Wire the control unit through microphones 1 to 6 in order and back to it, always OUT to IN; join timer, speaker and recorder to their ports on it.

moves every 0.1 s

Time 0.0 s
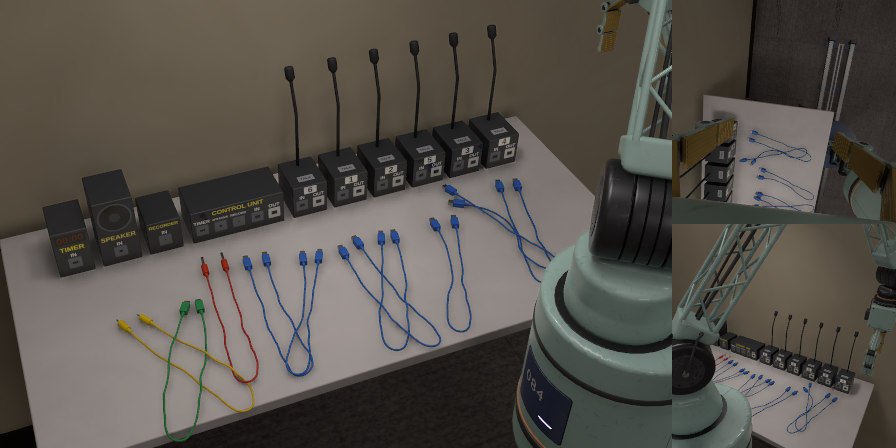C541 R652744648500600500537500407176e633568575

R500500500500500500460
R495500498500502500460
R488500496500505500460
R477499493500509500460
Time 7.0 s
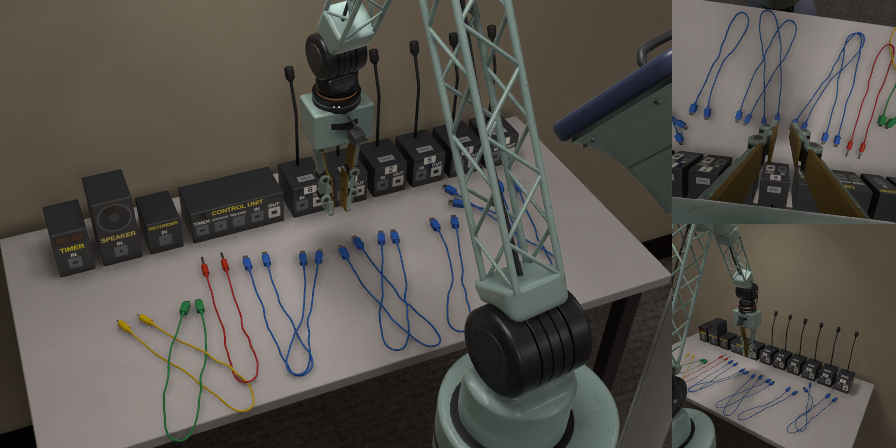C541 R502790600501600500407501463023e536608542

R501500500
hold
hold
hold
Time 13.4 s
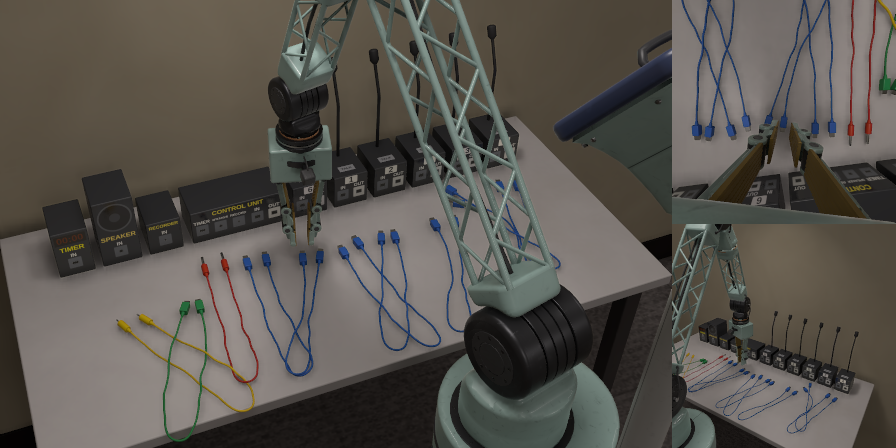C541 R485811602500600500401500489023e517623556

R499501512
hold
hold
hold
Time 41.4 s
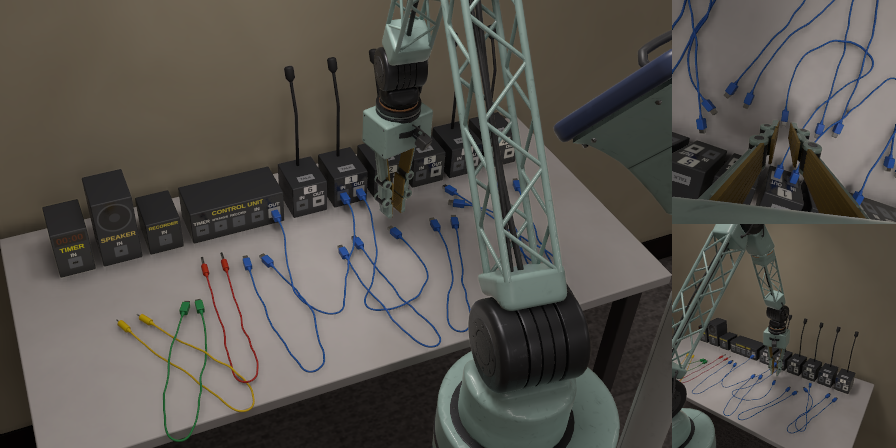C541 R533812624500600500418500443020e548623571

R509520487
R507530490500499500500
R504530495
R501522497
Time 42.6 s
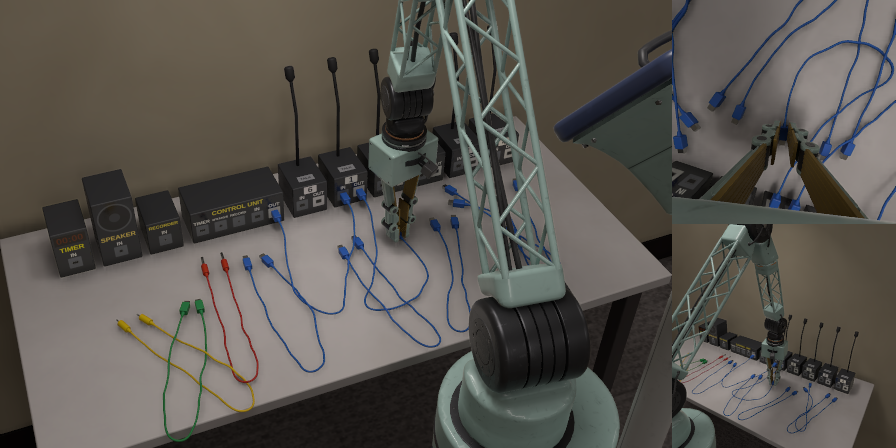C541 R536825620500600500418500442014e547630579

hold
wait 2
R500492500500501500500
R500482501500502500500
R499470508500504500500
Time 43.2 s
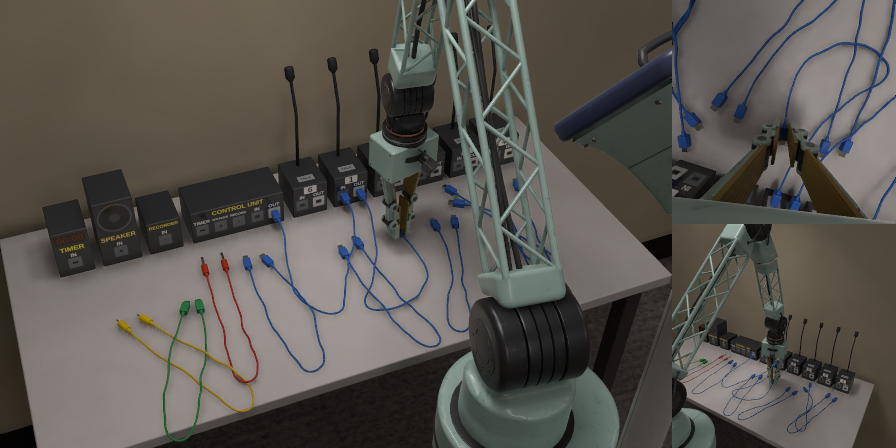C541 R536821620500600500418500443014e547628577

R498467519500507500500
R496476535499510500500
R494491548499511500500
R493505552499510500500
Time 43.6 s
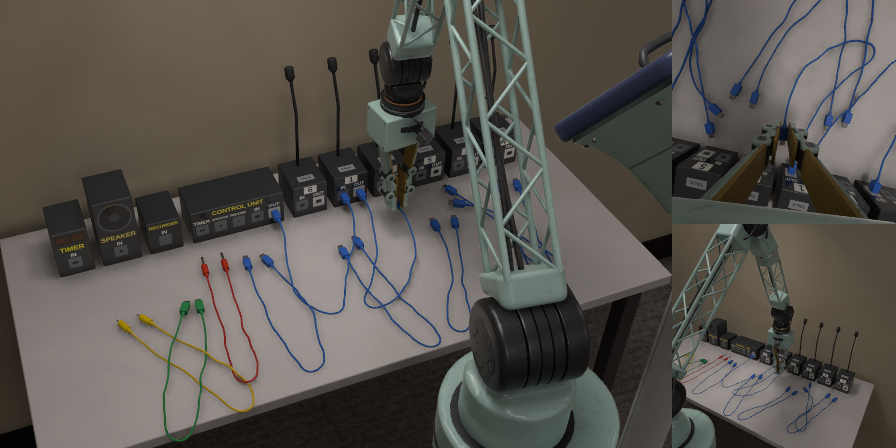C541 R535812633500600499411499454014e549626575

R493511546501509500500
R495516532503506500500
R496517517503503500500
R498512507
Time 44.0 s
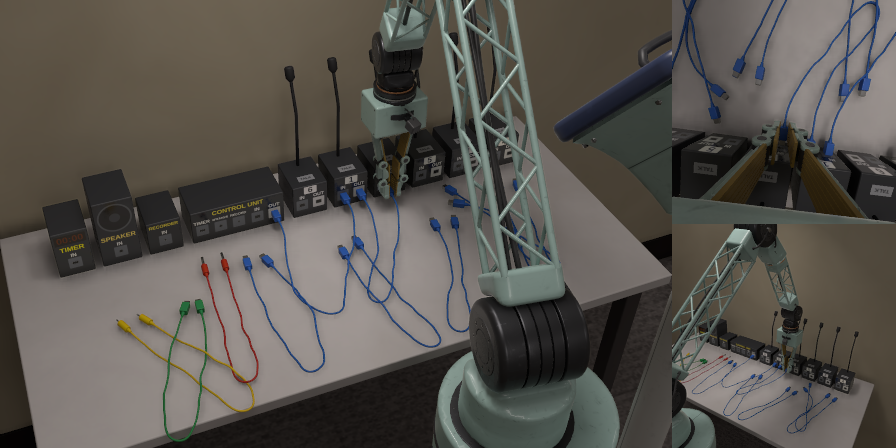C541 R532817647500600498407500462014e547634584

hold
hold
hold
hold
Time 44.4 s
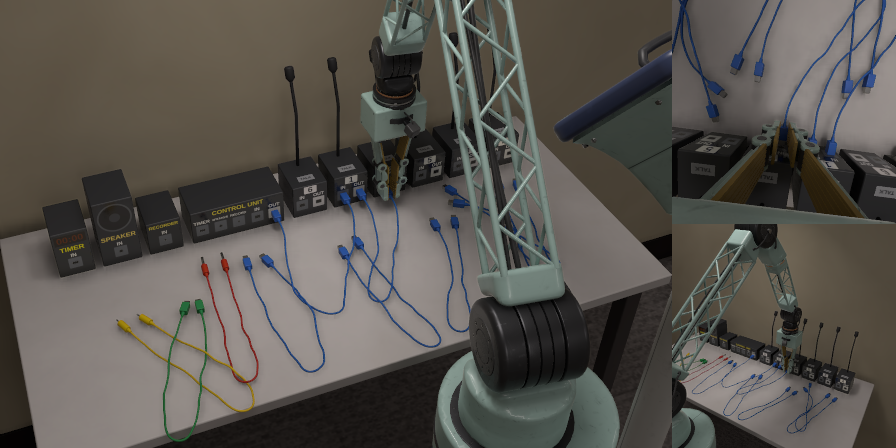C541 R532818647500600500407500462014e547635585

hold
hold
R500500501
R499500503
R499500504
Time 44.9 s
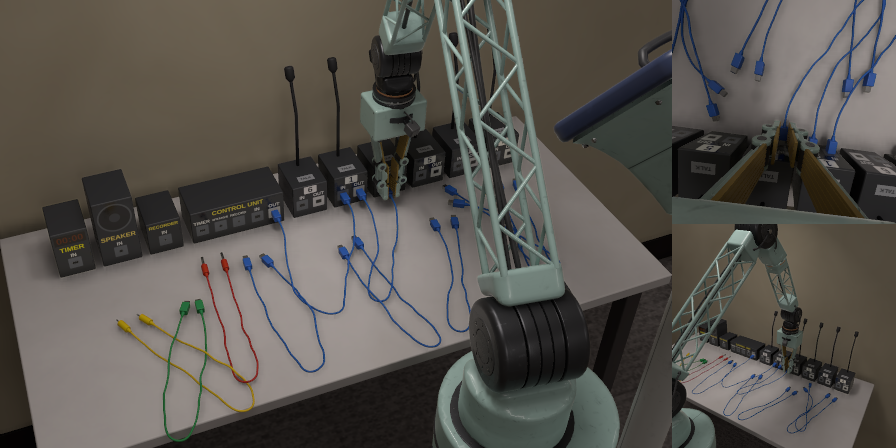C541 R532818648500600500407500462014e547635585

R499500504
R498500504
R498500505
R498500505
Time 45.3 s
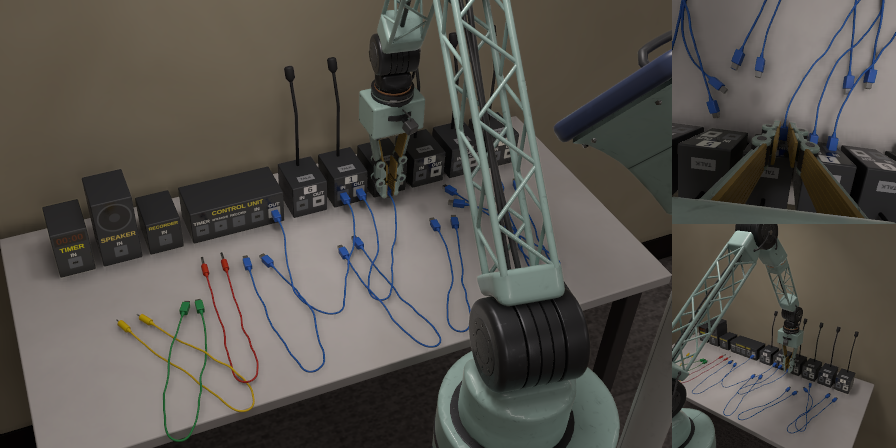C541 R531818650500600500407500462014e547636586

R498500505
R498500505
R498500506501500501500
R498500506502500501500
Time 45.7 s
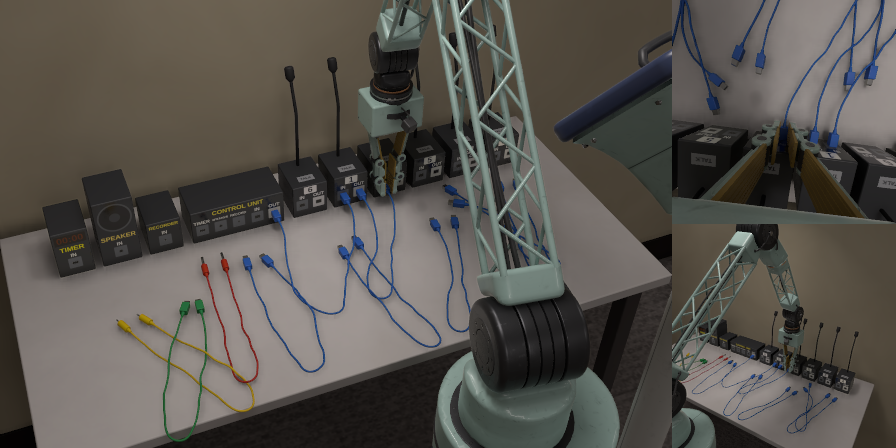C541 R531818651500600499407500462014e546637586

R498500506
R497500506
hold
hold
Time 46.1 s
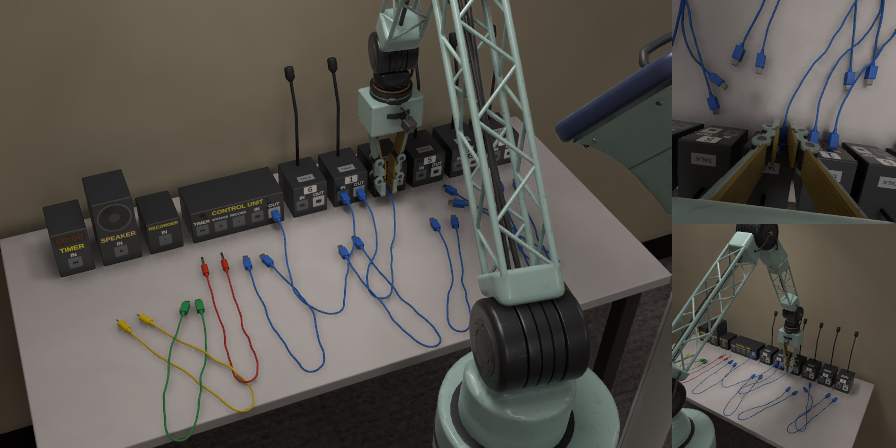C541 R531818651500600500407500462014e546637587

R499500503
R500500500500500500500
hold
R500500499
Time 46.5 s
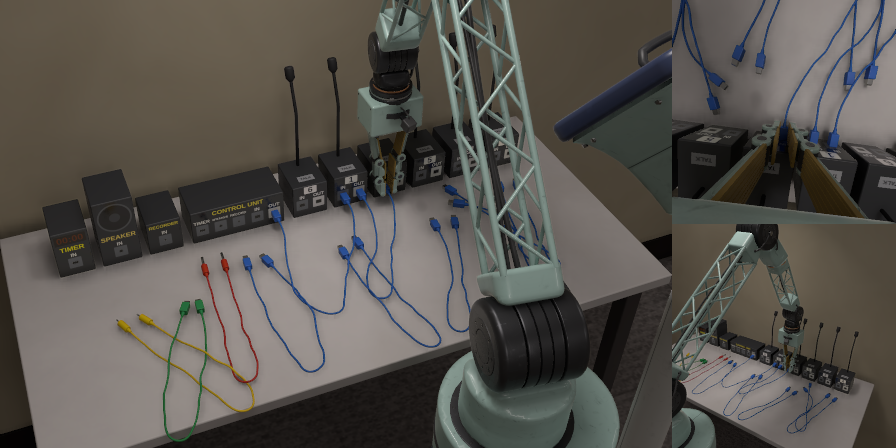C541 R531818651500600500407500462014e546637586

hold
hold
hold
R500500499499500500516
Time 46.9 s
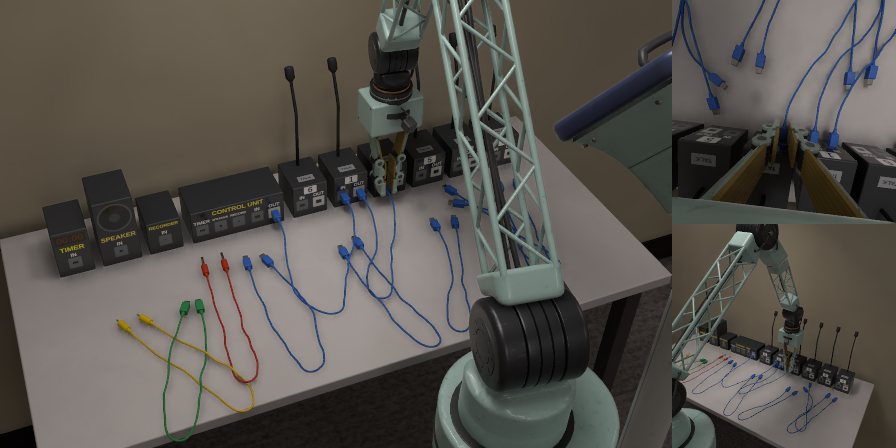C541 R531818651500600500407500462014e546637586

hold
hold
hold
hold
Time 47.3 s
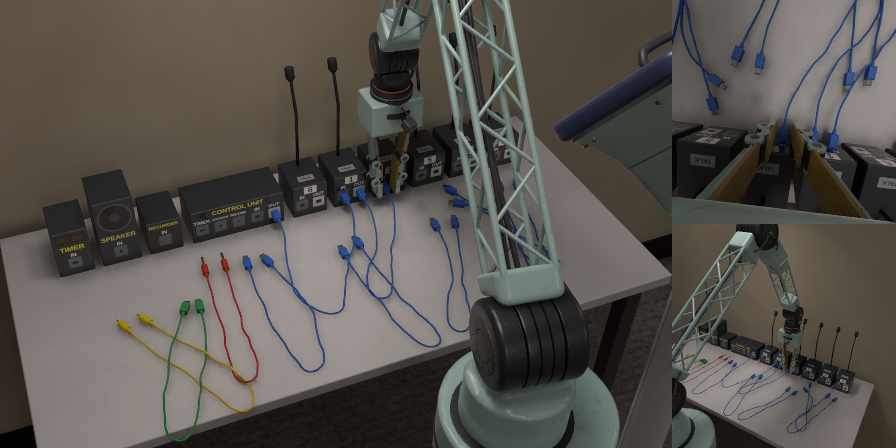C541 R531818651500600499407500462030e546637586

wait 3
R501494499
R504487498500499500490
R512481500500496500500
R522481503500493500500
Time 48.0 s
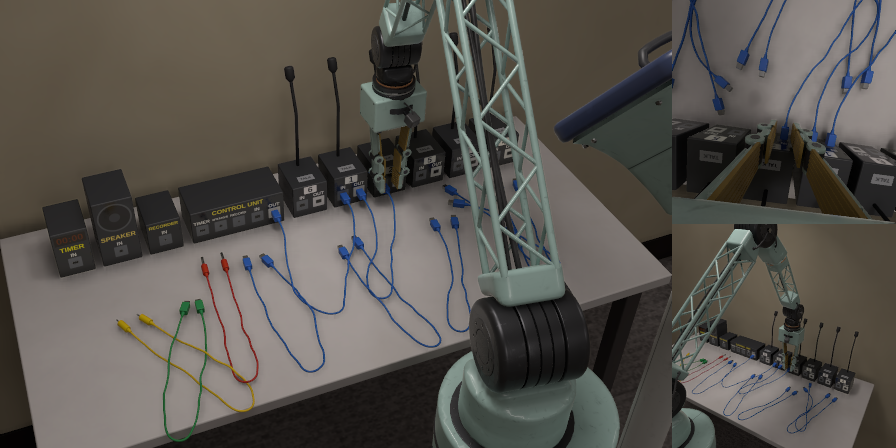C541 R533814651500600500408500460024e548634584

R534487509500490500500
R542495513500489500500
R547502517500488500500
R546502516500488499500
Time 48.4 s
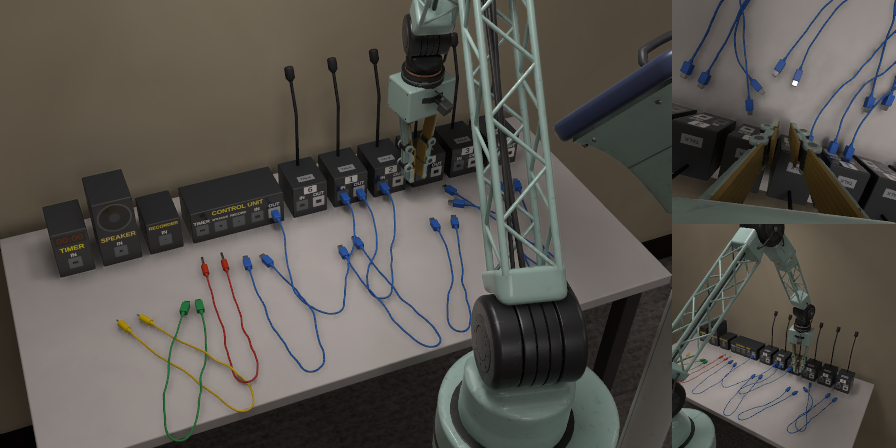C541 R549811656499600500416499447020e559632584

R542502515500488499500
R536502513500490499500
R527501511501493499500
R518500507501495498500
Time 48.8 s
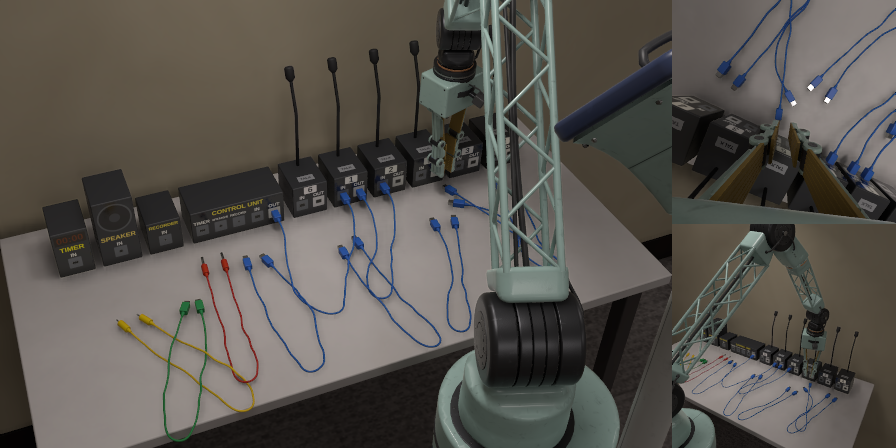C541 R564811661498600499424498435020e568635588

R509501503
hold
hold
hold
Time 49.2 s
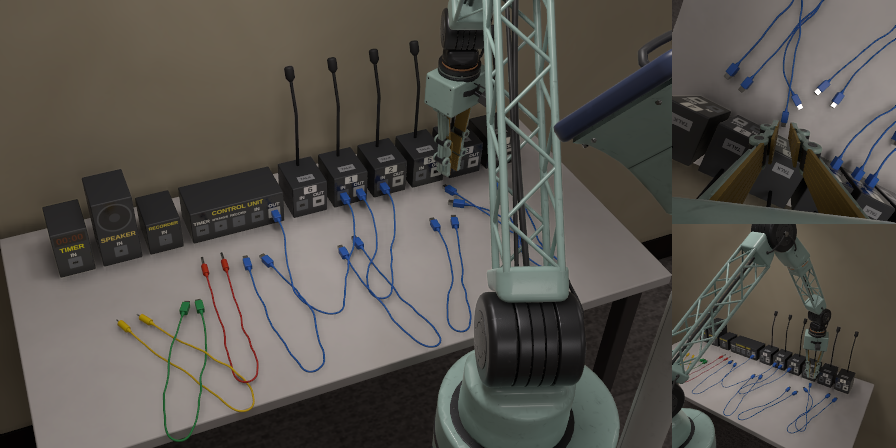C541 R566811662500600500426500433020e569635588

hold
hold
hold
R504504495500501500500
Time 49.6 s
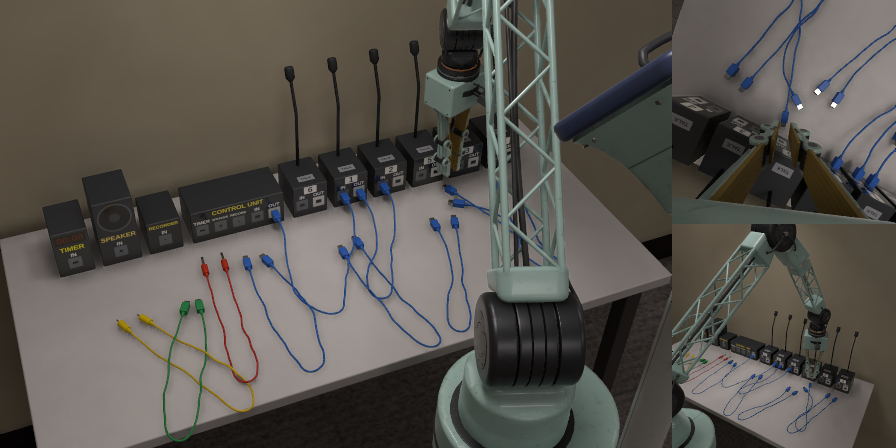C541 R566811662500600500426500433020e569635588

R508510490500502500500
R509521489500503500500
R507530492500503500500
R504530496500502500500
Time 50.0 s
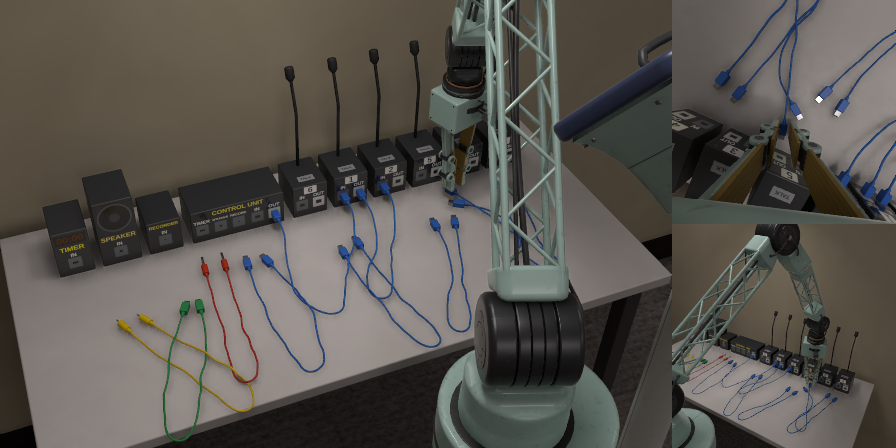C541 R570821658500600500423500436020e571638591

R502522498
R500510500
hold
R500499500
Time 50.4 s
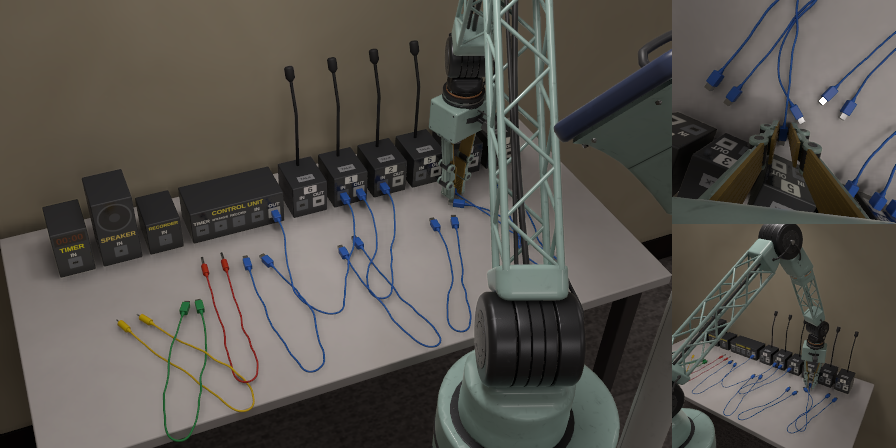C541 R570825658500600500423500436020e571641594

hold
R500500500500501500479
hold
R500500500500500500500
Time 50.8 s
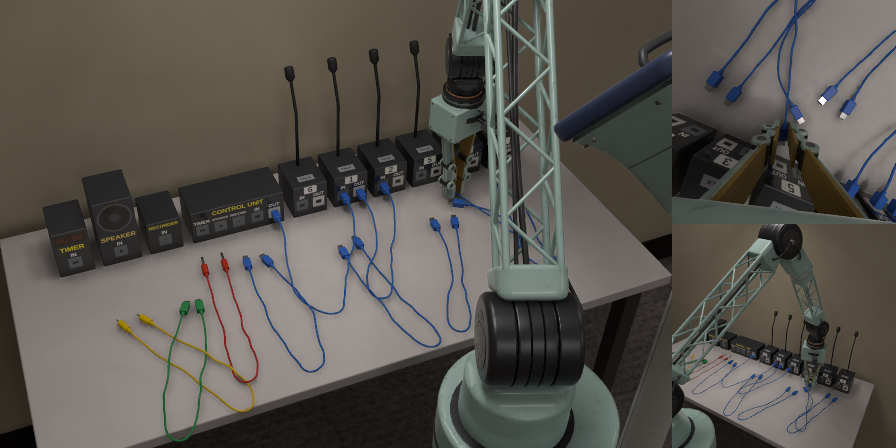C541 R570825658500600500422500437015e571641594

hold
hold
hold
hold
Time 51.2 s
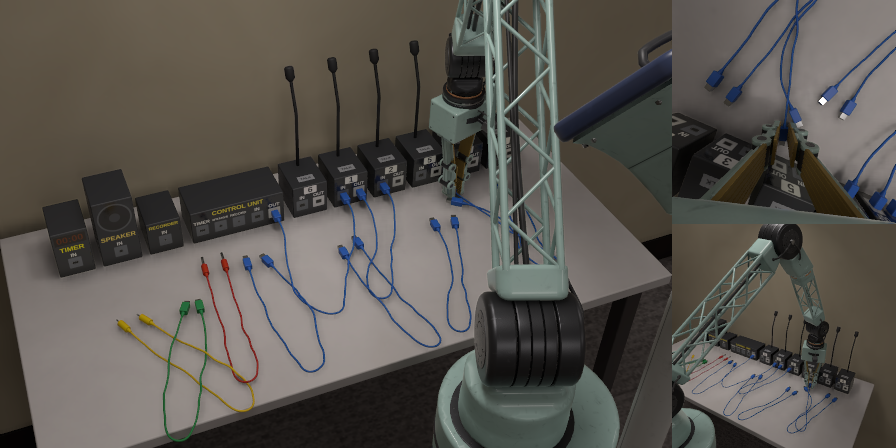C541 R570825658500600500423500437014e571641594

hold
R500494500
R499486500500501500500
R496475499500504500500
R490470497500507500500
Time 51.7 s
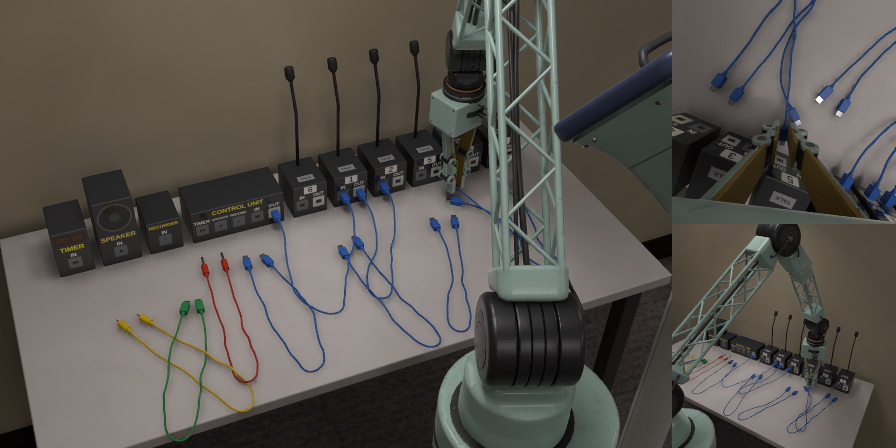C541 R569820658500600501421500439014e571638591

R476475493499509500500
R463485489499511500500
R455495487499512500500
R453499486499511500500
